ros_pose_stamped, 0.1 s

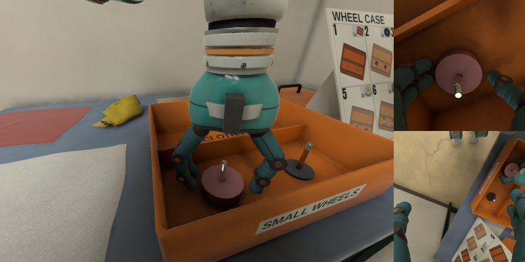R 293 -83 343, 0 0 -100, 0 100 0, 126, tips 0 -75 146, 12 74 147, -12 74 147. L 302 141 32, 1 0 -100, 57 -82 1, 74, tips 0 46 146, 12 -45 146, -12 -44 147. Base. Head 45 30. Camera 172 64 197, 61 61 -50, 71 -71 0
right_pose: {position: {x: 0.2932, y: -0.0827, z: 0.3426}, orientation: {x: -0.001, y: -1.000, z: 0.000, w: 0.000}}
right_gripper: {position: 0.1261}
right_thumb: {thumb_x: 0.0000, thumb_y: -0.0749, thumb_z: 0.1456}
right_index: {index_x: 0.0115, index_y: 0.0736, index_z: 0.1467}
right_middle: {middle_x: -0.0115, middle_y: 0.0736, middle_z: 0.1467}
left_pose: {position: {x: 0.3018, y: 0.1410, z: 0.0324}, orientation: {x: 0.955, y: 0.297, z: 0.005, w: 0.004}}
left_gripper: {position: 0.0736}
left_thumb: {thumb_x: 0.0000, thumb_y: 0.0462, thumb_z: 0.1456}
left_index: {index_x: 0.0115, index_y: -0.0448, index_z: 0.1465}
left_middle: {middle_x: -0.0115, middle_y: -0.0443, middle_z: 0.1466}
base: {forward: 0.0000, left: 0.0000, turn_left: 0.000}
head: {pan: 0.786, tilt: 0.523}

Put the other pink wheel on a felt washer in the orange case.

left_pose: {position: {x: 0.3019, y: 0.1410, z: 0.0418}, orientation: {x: 0.955, y: 0.297, z: 0.005, w: 0.004}}
left_gripper: {position: 0.0745}
left_thumb: {thumb_x: 0.0000, thumb_y: 0.0465, thumb_z: 0.1456}
left_index: {index_x: 0.0115, index_y: -0.0457, index_z: 0.1464}
left_middle: {middle_x: -0.0115, middle_y: -0.0454, middle_z: 0.1466}
base: {forward: 0.0000, left: 0.0001, turn_left: 0.000}
